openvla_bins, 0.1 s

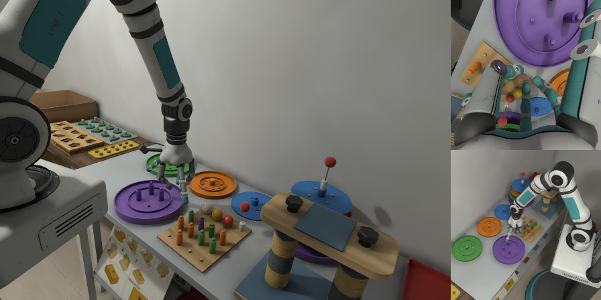R -160 110 869, -9 91 41, 75 -21 63, 25, tips 0 -20 146, 111 -36 131, 12 17 146, -12 17 146, -111 -36 131. Base. Camera 583, 9 -91 -40

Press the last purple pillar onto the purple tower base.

141 134 118 127 139 133 43 128 127 128 128 128 128 128 128 128 128 129 129 128 128 128 128 128 128
